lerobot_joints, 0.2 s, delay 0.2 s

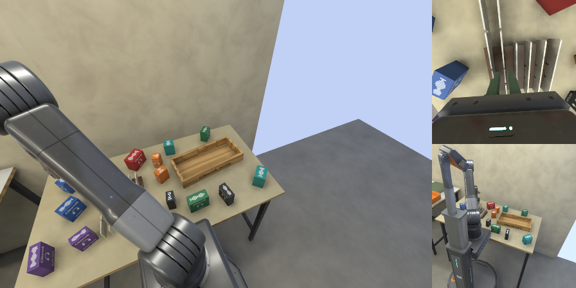R joints -34 50 90 0 39 36, 501 225 84, 0 0 -100, -4 -100 0, 18. Torso joints 524. Base. Camera -95 -35 769, 64 -32 -70, -44 -90 0
{"j1.pos": -34.5, "j2.pos": 50.2, "j3.pos": 90.3, "j4.pos": 0.3, "j5.pos": 39.4, "j6.pos": 36.3, "grip.pos": 16, "t1.pos": 523.6, "forward.pos": 0.0, "left.pos": 0.0, "turn_left.pos": 0.0}

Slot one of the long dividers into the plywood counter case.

{"j1.pos": -34.6, "j2.pos": 53.4, "j3.pos": 90.8, "j4.pos": 0.3, "j5.pos": 35.7, "j6.pos": 36.3, "grip.pos": 16, "t1.pos": 523.6, "forward.pos": -0.1, "left.pos": 0.0, "turn_left.pos": 0.0}
